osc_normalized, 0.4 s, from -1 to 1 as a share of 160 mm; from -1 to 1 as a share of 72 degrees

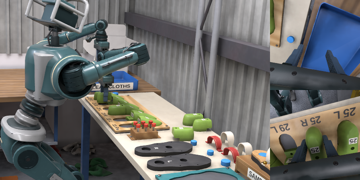R 310 95 45, 0 0 -100, 9 100 0, 41. L 400 390 170, 1 0 -100, 0 100 0, 60. Base. Camera -489 -1890 633, 43 87 -24, 90 -43 5

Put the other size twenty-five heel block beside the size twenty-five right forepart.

[0.026, -0.007, -0.034, -0.005, 0.008, 0.000, 0.43, 0.000, 0.000, 0.000, 0.000, 0.000, 0.000, -0.09, 0.000, 0.000, 0.000]
